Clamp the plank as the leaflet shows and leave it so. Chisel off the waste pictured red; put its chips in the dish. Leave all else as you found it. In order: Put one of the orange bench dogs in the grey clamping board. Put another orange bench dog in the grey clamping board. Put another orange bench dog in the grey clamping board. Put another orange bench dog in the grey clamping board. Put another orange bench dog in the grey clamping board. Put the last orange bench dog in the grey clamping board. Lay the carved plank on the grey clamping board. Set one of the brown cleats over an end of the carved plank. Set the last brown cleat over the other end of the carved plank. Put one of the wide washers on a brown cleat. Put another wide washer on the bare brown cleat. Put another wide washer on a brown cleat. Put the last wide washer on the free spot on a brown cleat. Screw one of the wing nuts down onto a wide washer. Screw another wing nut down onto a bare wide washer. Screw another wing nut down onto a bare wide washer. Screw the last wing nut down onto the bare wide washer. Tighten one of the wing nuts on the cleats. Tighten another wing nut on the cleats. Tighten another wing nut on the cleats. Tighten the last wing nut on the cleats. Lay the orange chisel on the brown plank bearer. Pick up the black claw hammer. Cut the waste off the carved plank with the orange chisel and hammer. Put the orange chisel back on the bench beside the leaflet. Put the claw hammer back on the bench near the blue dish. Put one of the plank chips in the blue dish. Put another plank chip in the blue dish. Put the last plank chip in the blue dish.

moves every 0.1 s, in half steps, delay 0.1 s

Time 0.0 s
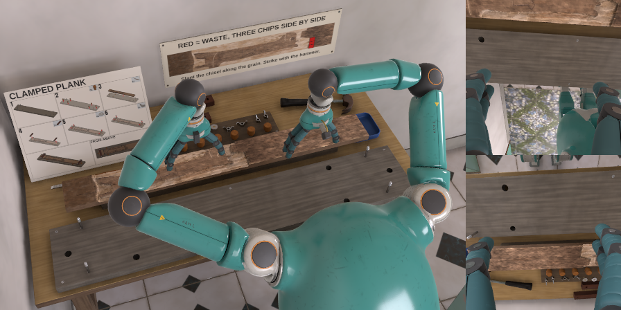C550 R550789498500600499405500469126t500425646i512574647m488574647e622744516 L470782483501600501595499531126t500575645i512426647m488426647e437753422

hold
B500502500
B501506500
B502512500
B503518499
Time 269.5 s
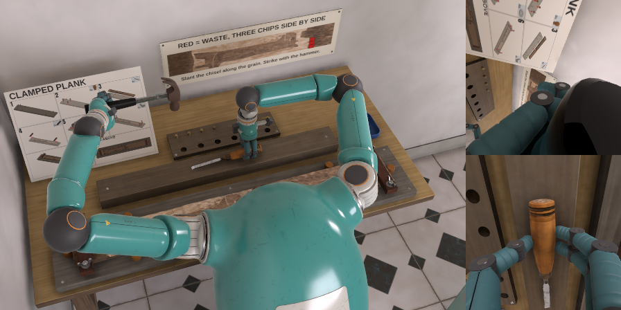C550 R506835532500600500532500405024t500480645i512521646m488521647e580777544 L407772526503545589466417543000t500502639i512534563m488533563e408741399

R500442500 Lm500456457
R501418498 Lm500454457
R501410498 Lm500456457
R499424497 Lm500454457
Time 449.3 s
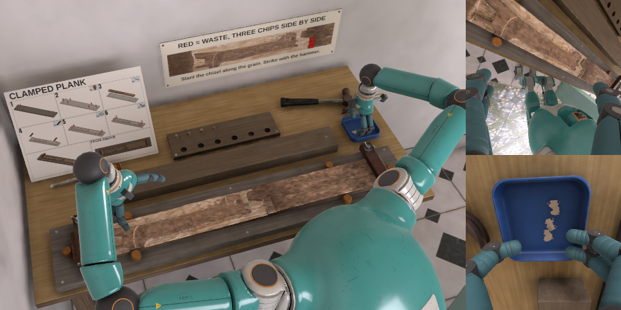C550 R602844569499600502529503404056t500463634i512536636m488536636e656769518 L438779445533590528563457565126t500575645i512426647m488425647e436765366

R491474492m500500501
R493476493
R496486495t500499500
hold
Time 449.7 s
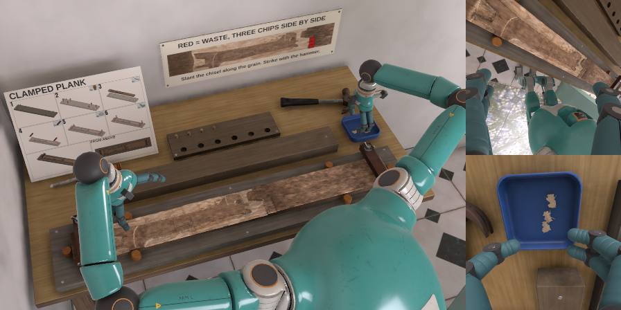C550 R601838568499600503530503404057t500463635i512537636m488537637e656768517 L438779445533590528563457565126t500575645i512426647m488425647e436765366

R500500500
hold
R500498500
R498486492
R499470480
R497452469
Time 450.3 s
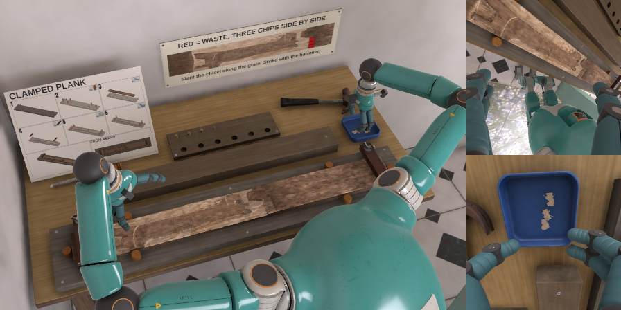C550 R600836566499600502530502405058t500462635i512537636m488537637e657767516 L438779445533590528563457565126t500575645i512426647m488425647e436765366

R495440461
R496436459e517488478
R497442462
R496454471
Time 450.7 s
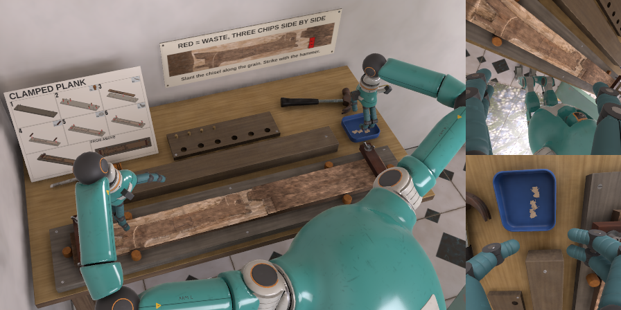C550 R600823558499600503530503405058t500462635i512537636m488537637e661764511 L438779445533590528563457565126t500575645i512426647m488425647e436764366

R497470479
R500482490
hold
R500500500
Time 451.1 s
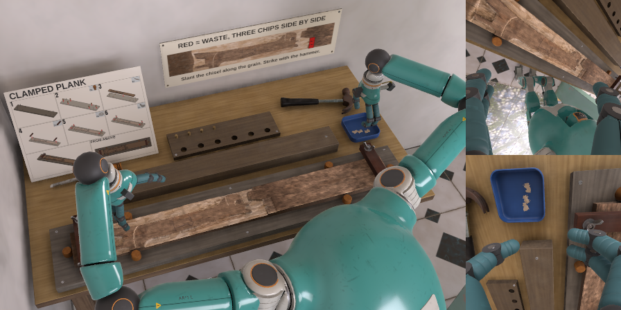C550 R600818555499600503530503405058t500462635i512537636m488537637e661763510 L438779445533590528563457565126t500575645i512426647m488425647e436765366

hold
hold
hold
hold
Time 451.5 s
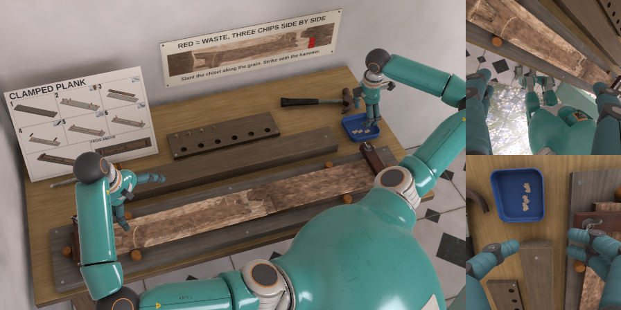C550 R600818555499600503530503405058t500462635i512537636m488537637e661763510 L438779445533590528563457565126t500575645i512426647m488425647e436765366

hold
hold
hold
hold
